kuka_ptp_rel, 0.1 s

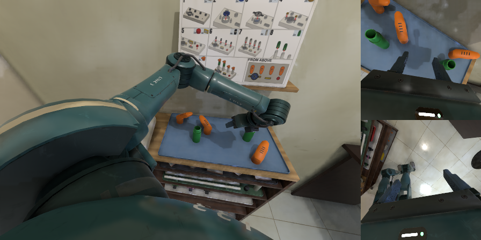R joints 89 92 -67 132 -75 106 -138, 282 -361 257, 0 0 -100, 0 -100 0, 110. L joints 95 28 -108 94 -117 96 127, 538 216 142, 31 52 -79, 86 -51 0, 62. Torso joints 413. Base. Head 49 41. Camera 84 64 528, 49 57 -66, 76 -65 0

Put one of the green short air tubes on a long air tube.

R: PTP_REL {A1 0.03, A2 -0.05, A3 0.03, A4 0.02, A5 0.03, A6 0.04, A7 0.07}
L: PTP_REL {A1 -0.94, A2 -3.51, A3 0.55, A4 -5.59, A5 0.80, A6 -1.47, A7 -2.29}
